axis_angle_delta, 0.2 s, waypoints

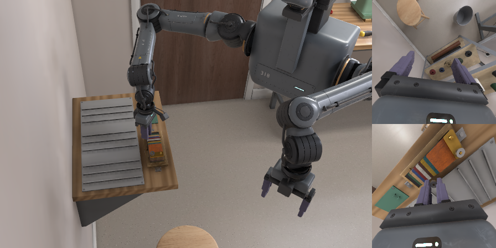R 359 -415 75, 6 5 -100, 97 24 7, 17. L 584 219 412, 0 0 -100, 0 100 0, 94. Base. Camera 1282 328 1331, -60 -37 -71, -56 83 5

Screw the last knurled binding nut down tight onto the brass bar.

right position: 1.5 4.8 0.1; rotation: -0.21 0.21 0.95 7.8; gripper: 1.3
left rotation: -0.99 -0.14 -0.05 0.1
base: 0.0 0.0 0.0
